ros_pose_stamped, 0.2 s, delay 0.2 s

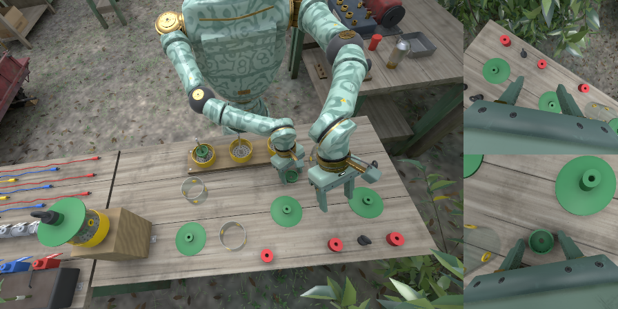R 586 130 839, 32 19 -93, 50 -86 0, 66. L 748 186 1020, 44 16 -88, 34 -94 0, 66. Base. Camera 905 -29 1581, -51 -7 -86, 8 99 -12
right_pose: {position: {x: 0.5862, y: 0.1299, z: 0.8387}, orientation: {x: -0.948, y: -0.255, z: -0.183, w: 0.049}}
right_gripper: {position: 0.0660}
left_pose: {position: {x: 0.7480, y: 0.1858, z: 1.0196}, orientation: {x: -0.955, y: -0.170, z: -0.240, w: 0.041}}
left_gripper: {position: 0.0663}
base: {forward: 0.0000, left: 0.0000, turn_left: 0.000}

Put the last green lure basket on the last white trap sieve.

right_pose: {position: {x: 0.5860, y: 0.1298, z: 0.8390}, orientation: {x: -0.948, y: -0.255, z: -0.183, w: 0.049}}
right_gripper: {position: 0.0440}
left_pose: {position: {x: 0.7479, y: 0.1857, z: 1.0196}, orientation: {x: -0.955, y: -0.170, z: -0.240, w: 0.041}}
base: {forward: 0.0000, left: 0.0001, turn_left: 0.000}
